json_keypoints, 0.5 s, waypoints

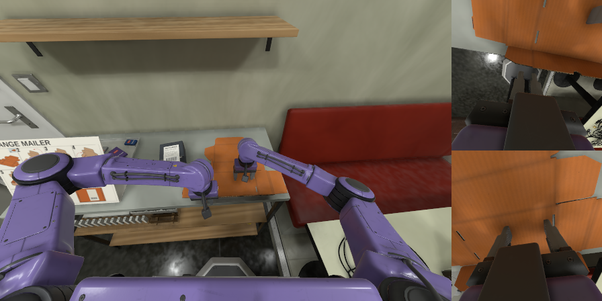R 510 -84 15, 0 0 -100, 6 -100 0, 70. L 361 71 83, 4 -6 -100, 6 -100 6, 14. Base. Camera 124 1 662, 65 0 -76, 0 -100 0
{"right": {"points": [509.6, -84.4, 134.8, 507.6, -39.6, 14.8, 512.6, -129.1, 14.8]}, "left": {"points": [355.8, 77.8, 202.3, 362.1, 53.9, 83.7, 360.0, 88.0, 81.6]}, "base": [0.0, 0.0, 0.000]}

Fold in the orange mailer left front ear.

{"right": {"points": [508.6, -85.1, 126.3, 506.3, -40.1, 6.3, 513.1, -129.8, 6.3]}, "left": {"points": [342.3, 90.9, 199.8, 344.4, 75.6, 79.6, 342.3, 109.7, 80.1]}, "base": [0.2, 0.0, 0.000]}
